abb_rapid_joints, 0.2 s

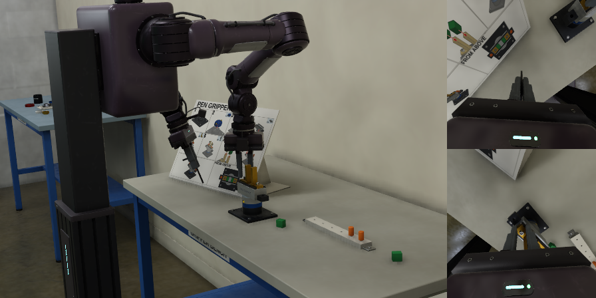R joints 91 6 -117 98 -64 -2 -51, 380 18 116, -1 -1 -100, 79 -61 0, 18. L joints 79 84 -120 133 -36 -25 -100, 320 235 110, 25 -23 -94, -65 -76 1, 5. Torso joints 830. Base. Camera -551 -1636 621, 45 86 -22, 88 -47 -5
T_ROB_R: MoveAbsJ [91.5,5.9,-116.7,97.8,-63.7,-1.9,-51.5], vmax, fine, tool0;
T_ROB_R: g_MoveTo 18.0;
T_ROB_L: MoveAbsJ [79.1,84.3,-120.2,132.8,-35.7,-25.3,-99.9], vmax, fine, tool0;
T_ROB_L: g_MoveTo 4.6;
Set_torso [829.7];
Set_base [0.0,0.0,0.0];

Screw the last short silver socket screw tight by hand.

T_ROB_R: MoveAbsJ [91.5,5.9,-116.7,97.9,-63.6,-2.0,-51.5], vmax, fine, tool0;
T_ROB_R: g_MoveTo 23.4;
T_ROB_L: MoveAbsJ [79.1,84.3,-120.2,132.9,-35.7,-25.3,-99.9], vmax, fine, tool0;
T_ROB_L: g_MoveTo 0.3;
Set_base [-0.1,-0.1,0.0];
